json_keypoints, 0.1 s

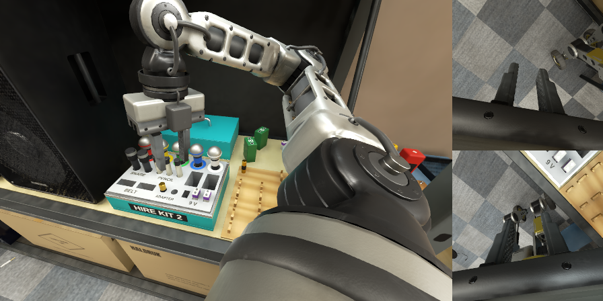R 305 -237 1135, 4 11 -99, -27 -96 -11, 36. L 263 421 1051, 19 -18 -97, -69 -73 0, 26. Base. Head -58 37. Camera 86 -74 1342, 42 -68 -60, -85 -53 0
{"right": {"points": [300.7, -249.9, 1254.6, 313.1, -210.2, 1138.5, 297.7, -264.0, 1132.2]}, "left": {"points": [240.1, 442.1, 1167.3, 246.8, 404.1, 1051.4, 278.3, 437.2, 1051.4]}, "base": [0.0, 0.0, 0.000], "head": [-1.017, 0.638]}

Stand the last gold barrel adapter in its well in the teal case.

{"right": {"points": [304.8, -301.9, 1236.7, 323.8, -258.5, 1122.9, 300.6, -309.0, 1113.7]}, "left": {"points": [240.4, 442.1, 1167.4, 246.8, 404.1, 1051.5, 278.3, 437.3, 1051.3]}, "head": [-1.015, 0.637]}
